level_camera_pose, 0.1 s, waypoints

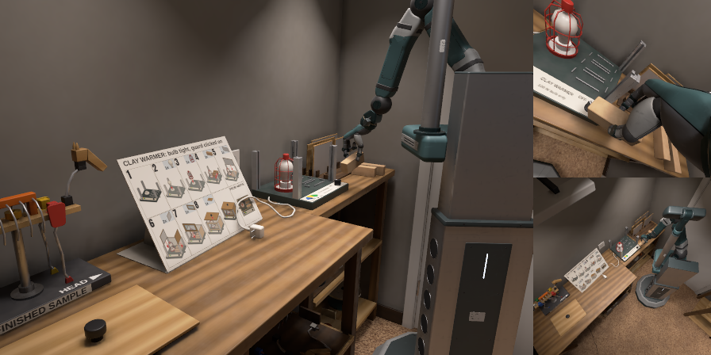R 343 340 1526, 3 99 -10, -70 9 71, 17, tips 15 24 124, 16 68 125, 7 44 63. Base. Camera 471, 0 27 96, 100 0 0
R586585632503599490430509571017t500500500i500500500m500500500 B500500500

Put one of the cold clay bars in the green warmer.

R575585621508599494417510555003t501515496i501485496
